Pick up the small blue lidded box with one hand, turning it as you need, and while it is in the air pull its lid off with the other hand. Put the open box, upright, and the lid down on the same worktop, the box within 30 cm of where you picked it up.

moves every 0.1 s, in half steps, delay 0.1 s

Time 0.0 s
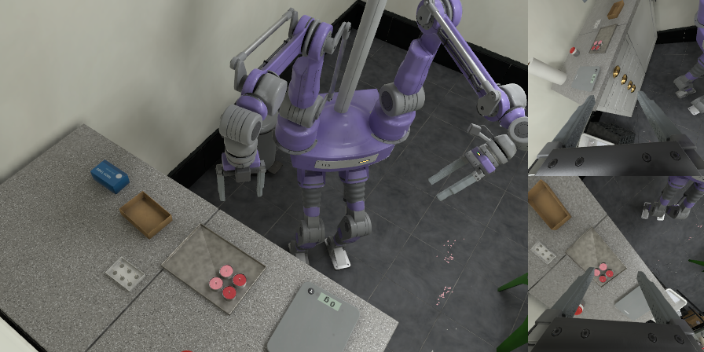C551 R496731419500600500598500518080e538680512 L621737433427565478511543590080e629677542

hold
R491506505502498501500
R477512513505494504500
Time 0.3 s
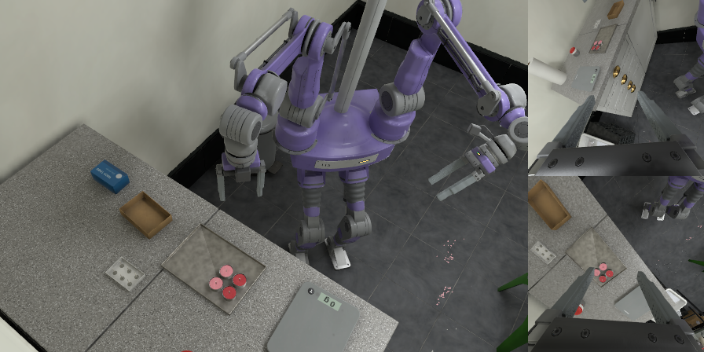C551 R495731419500600500598500518080e538680512 L621737433427565478511543590080e629677542

R457522522509490507500
R439530529513488510500
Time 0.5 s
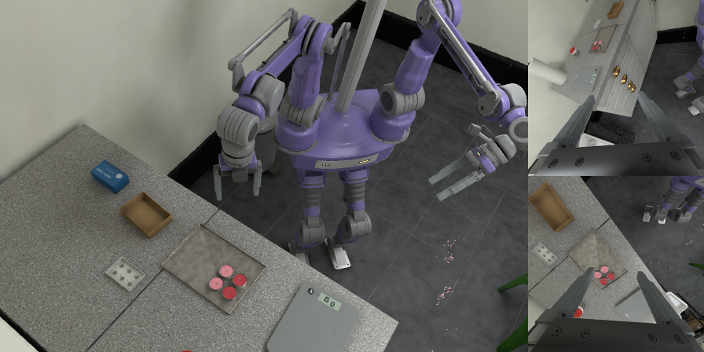C551 R492732421498600502598501521080e538680512 L621737433427565478511543590080e629677542

R425538535516484512500
R415542541519480515500
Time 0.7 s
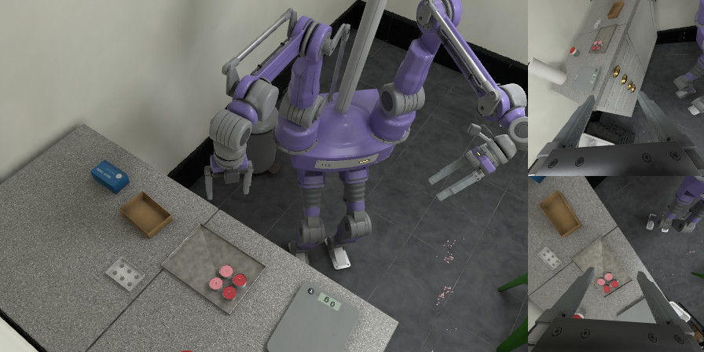C551 R485736425494600507597504525080e537680512 L621737433427565478511543590080e629677542

R410544544522480514500
R409544546523480516500
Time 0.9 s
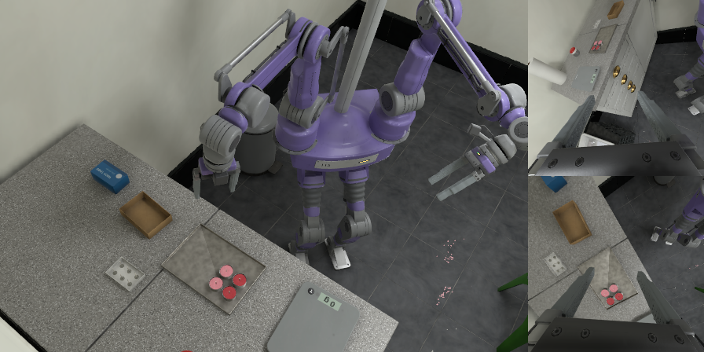C551 R476741429488598514594507533080e536681510 L621737433427565478511543590080e629677542

R409544546523480516500
R409544548522480514500
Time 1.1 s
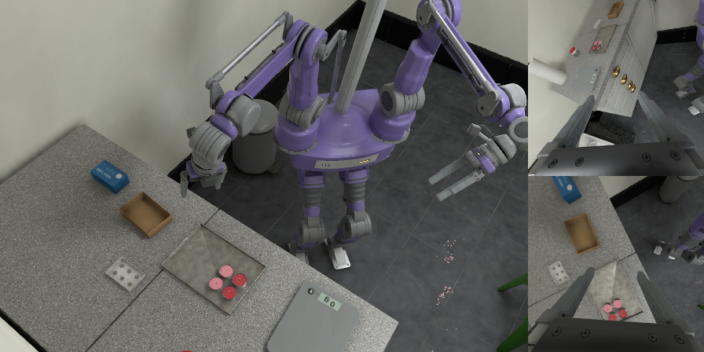C551 R466745434481596521591509541080e534681509 L621737433427565478511543590080e629677542

R412544548522480514500
R412544548522480514500
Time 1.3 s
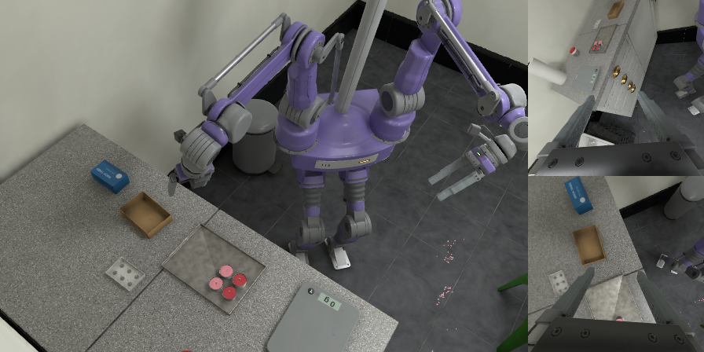C551 R456750439475593527587510548080e532682507 L621737433427565478511543590080e629677542

R412544545522480514500
R410542544522480514500
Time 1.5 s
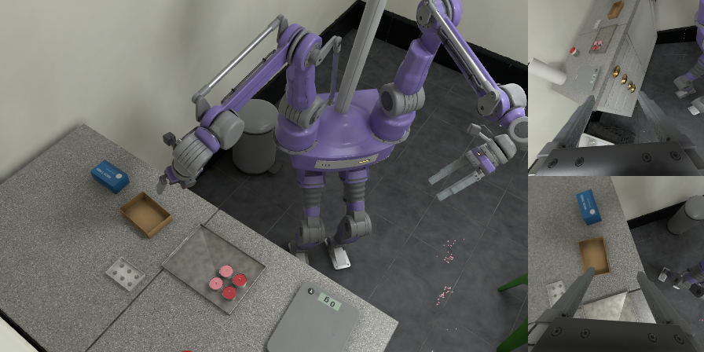C551 R447755444468589532583510555080e530683506 L621737433427565478511543590080e629677542

R407542544521480516500
R408542543521478516500
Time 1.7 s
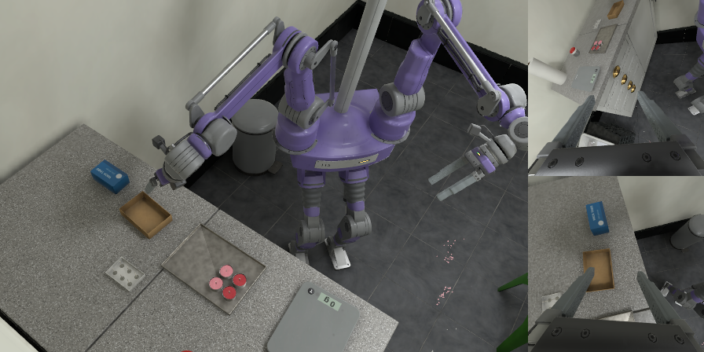C551 R437760449461585536578509562080e528684504 L621737433427565478511543590080e629677542

R408540543523478516500
R410538541523478516500
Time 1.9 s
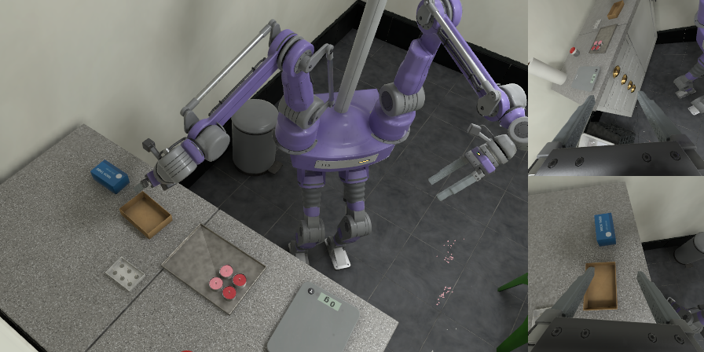C551 R427764454453579539572508569080e525685502 L621737433427565478511543590080e629677542

R414536539522480514500
R422534538521482512500
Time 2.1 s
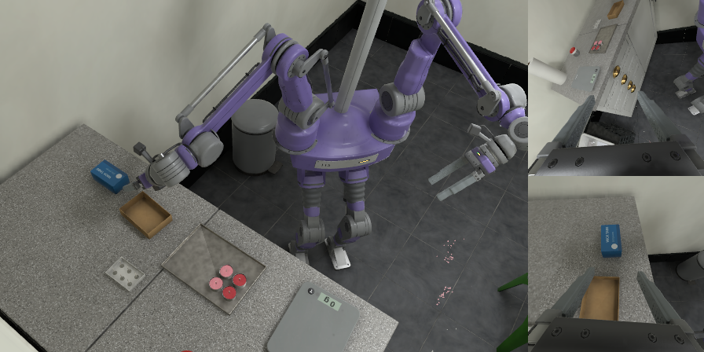C551 R417768458446573542566506575080e521687500 L621737433427565478511543590080e629677542

R436530534518484509500
R449528526514488508500
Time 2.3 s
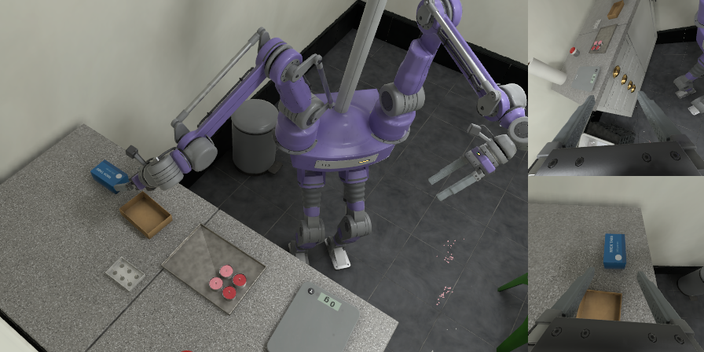C551 R409772462441568544561502579080e517689498 L621737433427565478511543590080e629677542

R465526519508492506500
R479524511
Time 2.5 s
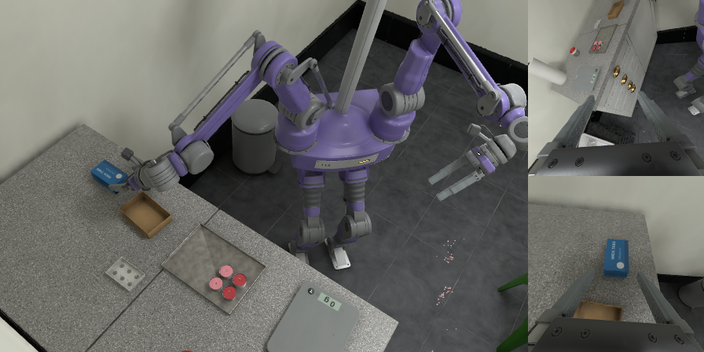C551 R404775465437564544558500582080e514691497 L621737433427565478511543590080e629677542

R489518507
hold
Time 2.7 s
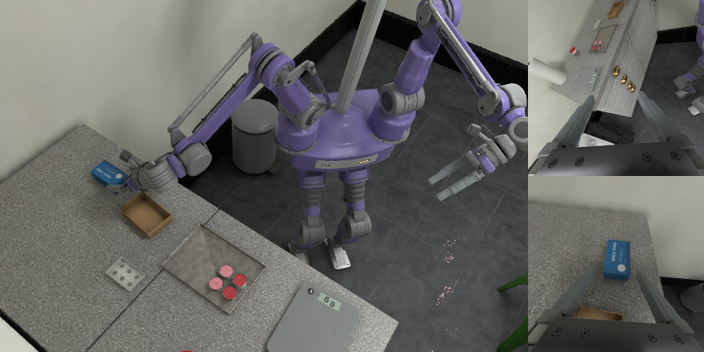C551 R403777466436563544557500582080e513692496 L621737433427565478511543590080e629677542

hold
hold
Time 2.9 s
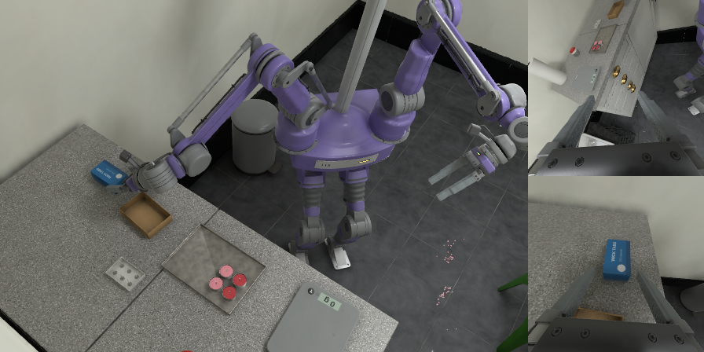C551 R402778466436563544557500582080e512692496 L621737433427565478511543590080e629677542

hold
R498512503
R494526508
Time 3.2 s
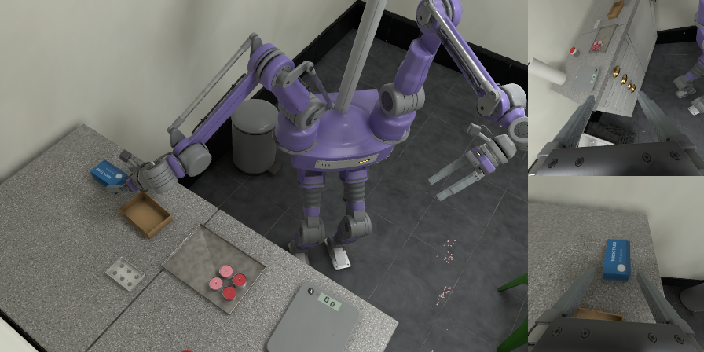C551 R402778466436563544557500582080e512692496 L621737433427565478511543590080e629677542

R490534510
R489536511
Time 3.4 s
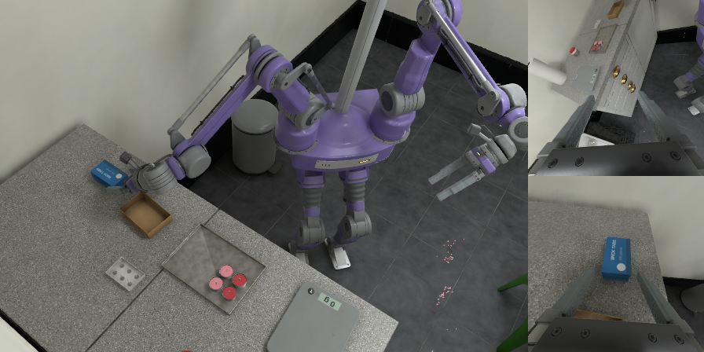C551 R402781467436563544557500582080e511693495 L621737433427565478511543590080e629677542

R487534510
R487528510
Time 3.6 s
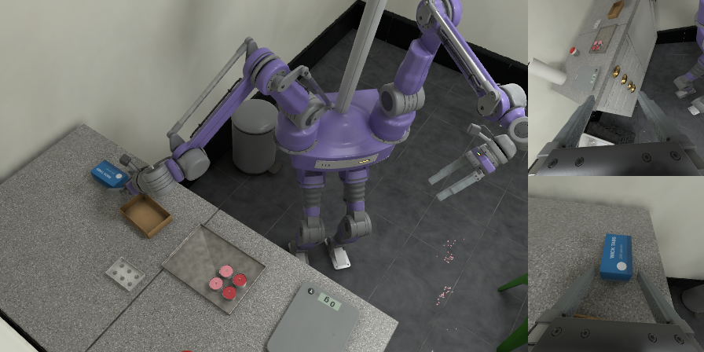C551 R400785468436563544557500582080e509694494 L621737433427565478511543590080e629677542

R491520508
R494514505
